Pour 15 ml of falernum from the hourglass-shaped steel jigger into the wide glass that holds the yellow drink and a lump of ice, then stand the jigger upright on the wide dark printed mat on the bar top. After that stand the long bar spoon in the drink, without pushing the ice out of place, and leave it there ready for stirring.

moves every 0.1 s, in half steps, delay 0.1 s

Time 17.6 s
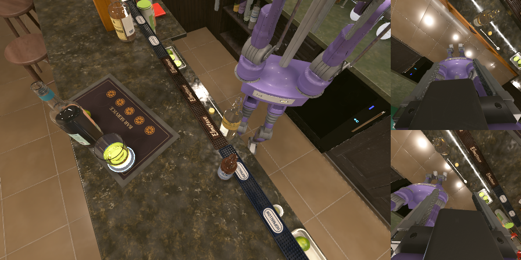C563 R529587403500600500404500529080e580586455 L597587378500600500404500529080e652588421

hold
R504504494 L506500498
R506512484496502502500 L514500492
R515526468493504505500 L527500482
R525540451492506506500 L542500472
R531552435488508507500 L558500463
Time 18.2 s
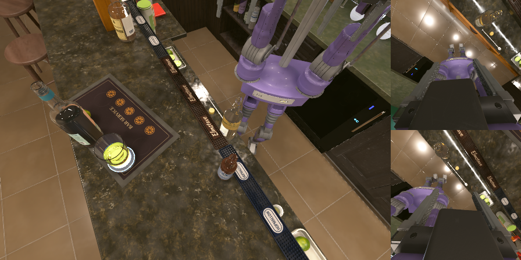C563 R531591398498600497405499531080e583586458 L602587375500600500404500529080e654588422

R536560425484508509500 L570500456
R538564419484508509500 L575500451
R537564417485510511500 L575500451
R535564418484510509500 L574500450
R538564419484508509500 L576500449
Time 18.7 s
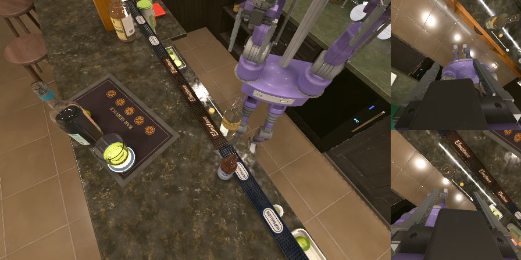C563 R543610374487598483409495541080e588586471 L623587361499600500404499529080e661587422

R538564419484508509500 L576500449
R538564419484508509500 L577500451
R538564419484510509500 L570500454
R538564419484510509500 L559500460
R536564420484508509500 L544500471
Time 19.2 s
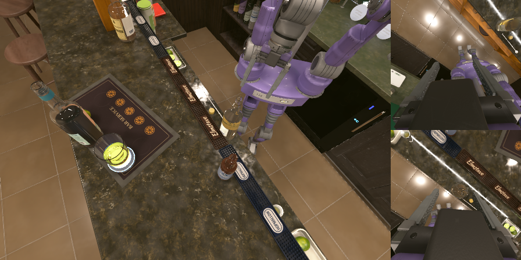C563 R552626354478593472413494549080e585586472 L641587350499600500404499529080e662588417

R536564420484508509500 L529500481
R536564420484508509500 L515500489
R538562419484508509500
R539562421487510510500
R539562421487510510500
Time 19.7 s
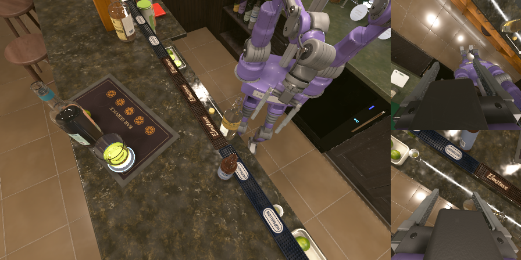C563 R564646330465585461419493558080e581586458 L647587346500600500404500529080e662589413

R536564420484508509500
R536564420484508509500
R537562422484508509500
R539562421484508509500
R539562421487508510500
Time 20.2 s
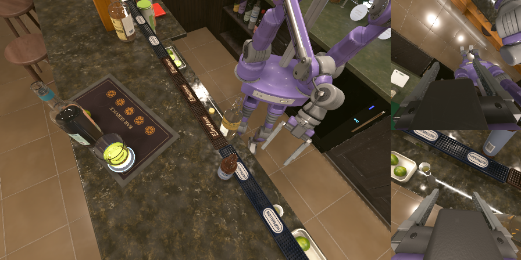C563 R573662311455576453424495565080e584588441 L647587346500600500404500529080e662589413

R539562421487508510500
R537562422484510509500
R537562422484510509500
R537558426486508508500
R533552434488506507500
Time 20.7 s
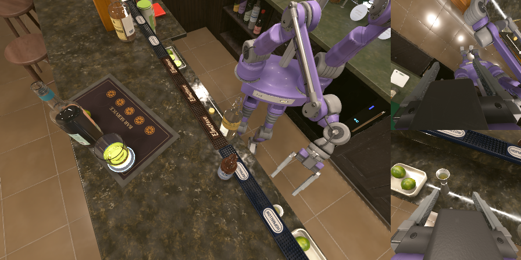C563 R584680287443564447431498572080e594603412 L647587346500600500404500529080e662589413

R525542451492506506500
R515528468493504505500
R508512484
R504504494
hold
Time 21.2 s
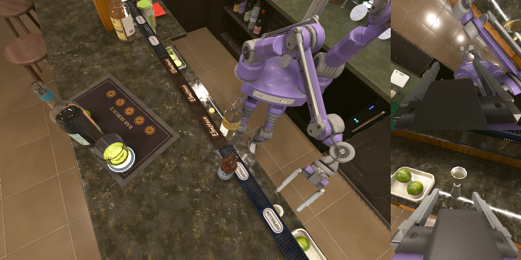C563 R589687279440559446433500574080e598611403 L647587346500600500404500529080e662589413

hold
R491506495
R483512490500500500494
R471522482
R461532475499500498489
R460536471
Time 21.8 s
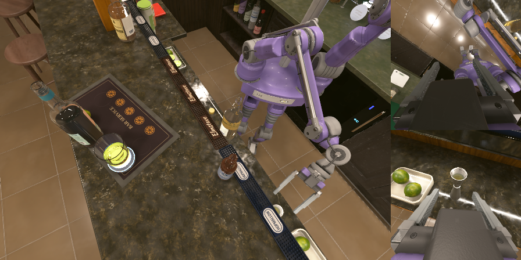C563 R585690277440559446433500574076e597613401 L647587346500600500404500529080e662589413

R461534469500500500495
R466532471
R470528475
R480520482
R485514489
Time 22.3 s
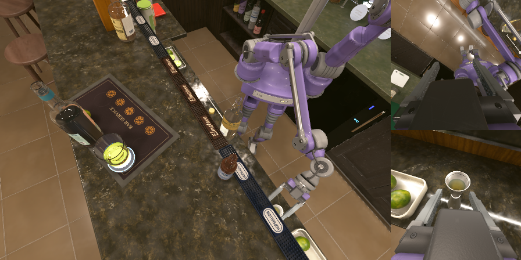C563 R575699269440559446433500575064e594621394 L647587346500600500404500529080e662589413

R493506494
R499502498500498500497
hold
hold
R500500500500500500460
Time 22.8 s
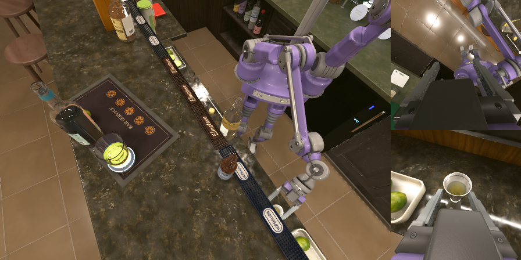C563 R573701267440559446433500574061e593622393 L647587346500600500404500529080e662589413

R500500500500500500460
R500500500500500500460
R500500500500500500467
hold
hold
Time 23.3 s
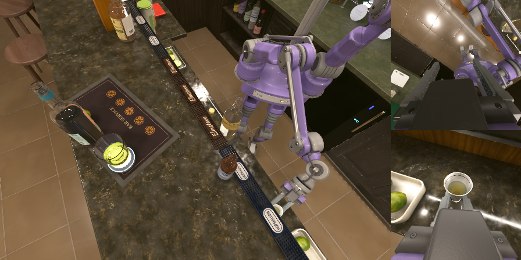C563 R573701267440559446433500574023e593622393 L647587346500600500404500529080e662589413

hold
hold
hold
hold
R503492501
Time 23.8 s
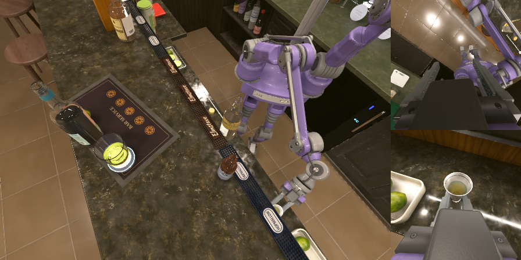C563 R573701267440559446433500574023e593622393 L647587346500600500404500529080e662589413

R505482502
R510466504
R514450507
R515432509
R513416510
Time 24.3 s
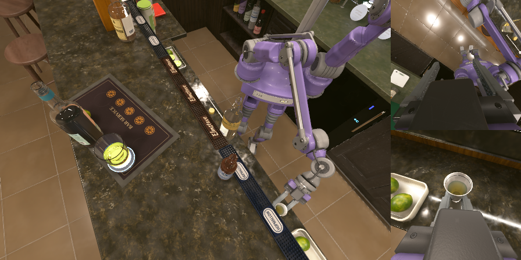C563 R576692268440559446433500574023e594617397 L647587346500600500404500529080e662589413

R512404508
R511396506498498501500
R510394504
R506398504
R489406505
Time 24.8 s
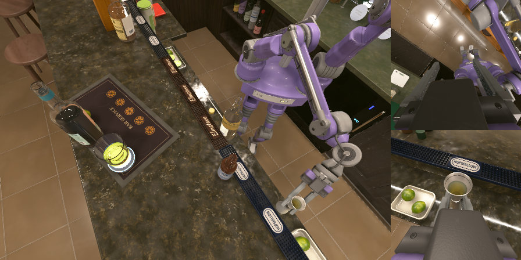C563 R579667270441559445432500573023e593609404 L647587346500600500404500529080e662589413

R470416506
R445428508500498500500 L500500500
R426438509
R413446510
R409450510
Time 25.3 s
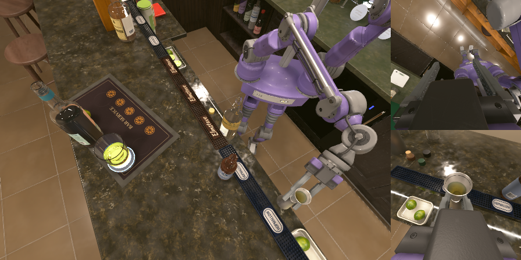C563 R565644272441559445432500573023e587603410 L647587346500600500404500529080e662589413

R407450510
R407450510
R407450510499498503500
R407450510
R407456510
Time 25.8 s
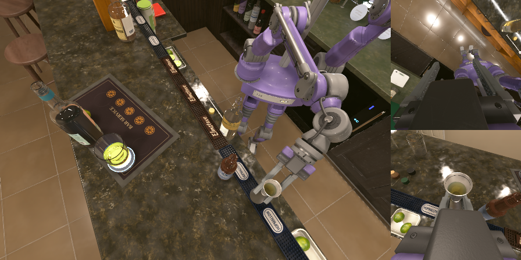C563 R540630275442559444431500572023e579601413 L647587346500600500404500529080e662589413

R406464513
R404478518500498500500
R402490524
R400500526
R399506529
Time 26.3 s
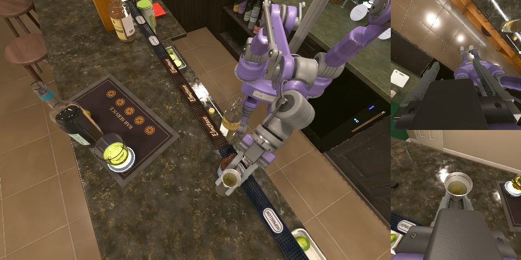C563 R516624279442559444430500572023e573601414 L647587346500600500404500529080e662589413

R399510529500498500500
R399510529
R399510529
R399510529
R399510529500498500500
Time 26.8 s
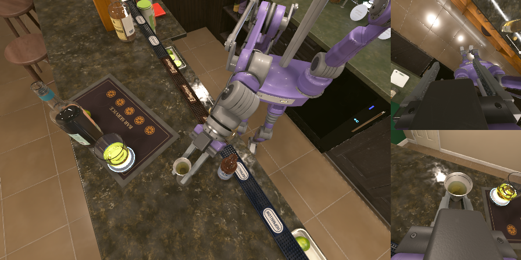C563 R488626286443559443429500571023e564601416 L647587346500600500404500529080e662589413

R401508528
R411508526
R425506523
R446504516
R468502511499498503500
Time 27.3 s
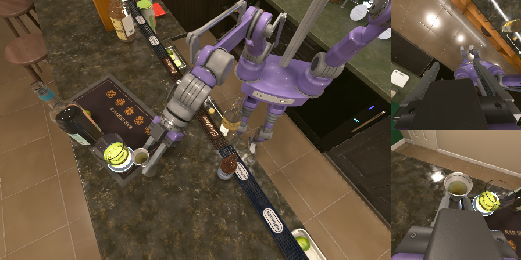C563 R463629293444559442429500570023e554606415 L647587346500600500404500529080e662589413

R485500506
R496500502500500500500
hold
hold
hold
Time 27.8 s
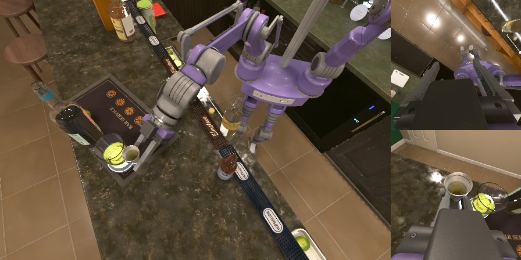C563 R458629294444559442428500570023e552607415 L647587346500600500404500529080e662589413

hold
hold
hold
R496502500496500495500
R493504499494500490500
